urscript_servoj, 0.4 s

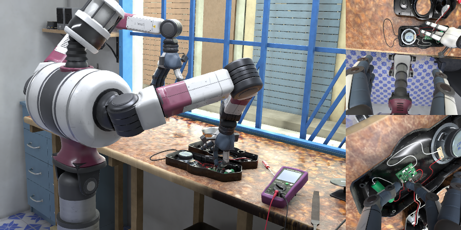R joints 115 36 44 98 -63 -44 -24, 546 -180 1018, 9 26 -96, 38 89 27, 11, tips 0 -15 145, 23 102 130, 0 13 147, -23 98 133. L joints 136 11 66 87 136 83 -27, 460 8 1289, 0 0 -100, 0 -100 0, 126, tips 0 76 145, 23 -74 147, 0 -74 147, -23 -74 147. Torso joints 316. Camera -713 -1167 1591, 69 68 -23, 71 -71 2
servoj([2.0039, 0.6295, 0.7655, 1.7118, -1.1025, -0.7679, -0.4158]) # right
rq_move(234) # right
set_thumb([0.000, -0.015, 0.145]) # right
set_index([0.023, 0.102, 0.130]) # right
set_middle([0.000, 0.013, 0.147]) # right
set_ring([-0.023, 0.098, 0.133]) # right
servoj([2.3765, 0.1954, 1.1511, 1.5161, 2.3729, 1.4533, -0.4728]) # left
rq_move(0) # left
set_thumb([0.000, 0.076, 0.145]) # left
set_index([0.023, -0.074, 0.147]) # left
set_middle([0.000, -0.074, 0.147]) # left
set_ring([-0.023, -0.074, 0.147]) # left
set_torso([0.316])

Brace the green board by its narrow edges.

servoj([2.0611, 0.5635, 0.7468, 1.7093, -1.0793, -0.8323, -0.3181]) # right
rq_move(239) # right
set_thumb([0.000, -0.013, 0.145]) # right
set_ring([-0.023, 0.102, 0.129]) # right
servoj([2.3766, 0.1969, 1.1508, 1.5178, 2.3725, 1.4525, -0.4728]) # left
